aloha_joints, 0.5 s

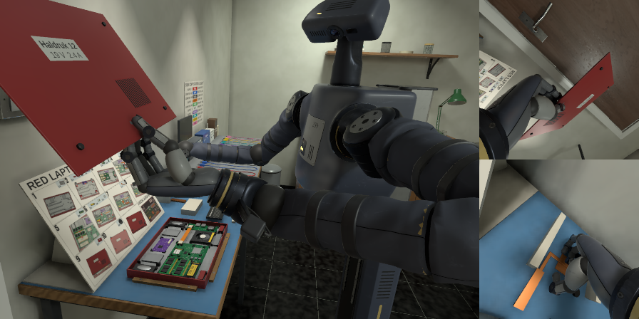R joints 19 44 -13 85 36 -69 21, 555 -439 0, -13 3 -99, 96 -24 -14, 29, tips 16 17 107, 16 77 107, 6 44 74, -10 40 66, -21 39 60. L joints 47 90 -67 139 -55 -55 -60, 482 321 443, 49 -14 86, -86 3 50, 0, tips 14 -41 123, 20 -53 125, 3 -51 125, -12 -51 119, -28 -53 108. Torso joints 707. Base. Camera 384 724 522, -11 -95 -29, -99 10 4
[0.827, 1.578, -1.165, 2.428, -0.956, -0.955, -1.055, 0.00, 0.014, -0.041, 0.123, 0.020, -0.053, 0.125, 0.003, -0.051, 0.125, -0.012, -0.051, 0.119, -0.028, -0.053, 0.108, 0.333, 0.771, -0.225, 1.488, 0.624, -1.210, 0.370, 0.30, 0.016, 0.017, 0.107, 0.016, 0.077, 0.107, 0.006, 0.044, 0.074, -0.010, 0.040, 0.066, -0.021, 0.039, 0.060, 0.707, 0.000, 0.000, 0.000]

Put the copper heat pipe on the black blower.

[0.828, 1.578, -1.165, 2.428, -0.957, -0.956, -1.055, 0.00, 0.014, -0.080, 0.099, 0.020, -0.030, 0.112, 0.005, -0.036, 0.116, -0.012, -0.050, 0.119, -0.027, -0.053, 0.108, 0.341, 0.784, -0.218, 1.511, 0.637, -1.241, 0.375, 0.30, 0.015, 0.017, 0.107, 0.016, 0.077, 0.108, 0.006, 0.044, 0.074, -0.010, 0.040, 0.066, -0.021, 0.039, 0.060, 0.707, 0.000, 0.000, 0.000]
